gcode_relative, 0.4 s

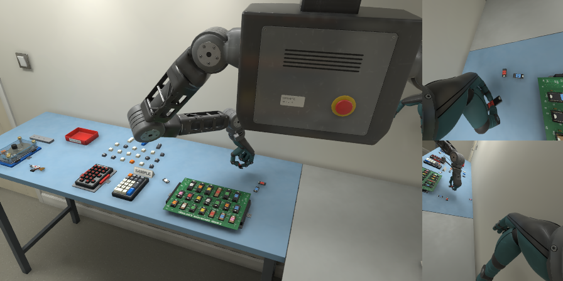R 352 -382 308, 1 0 -100, 64 77 0, 96, tips 15 -12 123, 21 106 124, 4 106 125, -13 107 122. L 302 192 58, -17 30 -94, -45 82 35, 4, tips 18 -33 106, 18 -60 108, 7 -45 66, -10 -41 59. Base. Camera -721 81 803, 83 19 -52, 23 -97 1

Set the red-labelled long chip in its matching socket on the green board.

T2 G91 G1 X-36.7 Y15.7 Z1.2 A3.0 B1.6 C37.3 S0.4
